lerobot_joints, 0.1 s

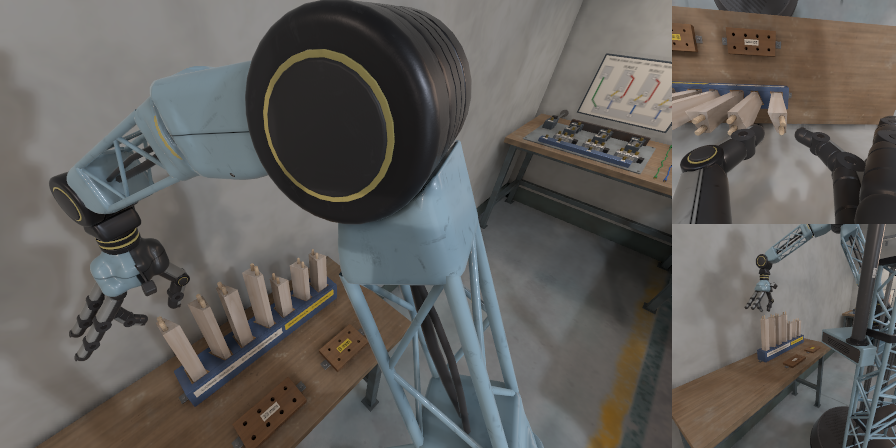R joints -40 21 15 99 -2 60 -71, 441 515 374, -5 5 -100, -58 81 7, 40, tips 0 -38 176, 30 122 160, 0 25 178, -30 121 160. Torso joints 466. Base. Camera 25 193 908, 76 -10 -64, -13 -99 0
{"j1.pos": -39.6, "j2.pos": 21.0, "j3.pos": 15.3, "j4.pos": 98.9, "j5.pos": -1.5, "j6.pos": 60.1, "j7.pos": -70.6, "grip.pos": 26, "thumb_x.pos": 0.0, "thumb_y.pos": -38.4, "thumb_z.pos": 176.0, "index_x.pos": 30.3, "index_y.pos": 121.8, "index_z.pos": 159.7, "middle_x.pos": 0.0, "middle_y.pos": 24.8, "middle_z.pos": 178.0, "ring_x.pos": -30.3, "ring_y.pos": 121.0, "ring_z.pos": 160.3, "t1.pos": 466.3, "forward.pos": 0.0, "left.pos": 0.0, "turn_left.pos": 0.0}

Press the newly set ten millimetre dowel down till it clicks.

{"j1.pos": -39.6, "j2.pos": 21.0, "j3.pos": 15.3, "j4.pos": 98.9, "j5.pos": -1.5, "j6.pos": 60.1, "j7.pos": -70.6, "grip.pos": 21, "thumb_x.pos": 0.0, "thumb_y.pos": -33.4, "thumb_z.pos": 176.0, "index_x.pos": 30.3, "index_y.pos": 125.3, "index_z.pos": 156.3, "middle_x.pos": 0.0, "middle_y.pos": 19.9, "middle_z.pos": 178.0, "ring_x.pos": -30.3, "ring_y.pos": 125.4, "ring_z.pos": 156.1, "t1.pos": 466.3, "forward.pos": 0.1, "left.pos": 0.0, "turn_left.pos": 0.0}
